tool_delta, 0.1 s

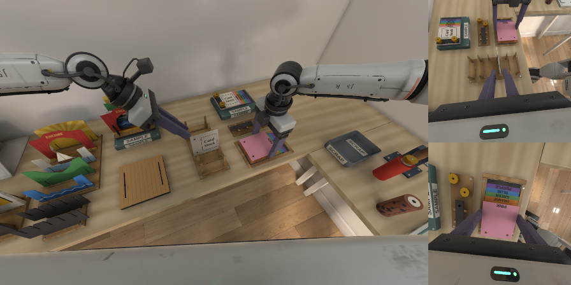R 183 463 340, 5 100 2, 37 0 -93, 100. L -92 367 311, 58 81 10, 35 -14 -92, 22. Base. Head -2 54. Camera 504, 0 81 59, 100 0 0

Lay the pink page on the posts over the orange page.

R501500503500500500497 L500500505 B500500500
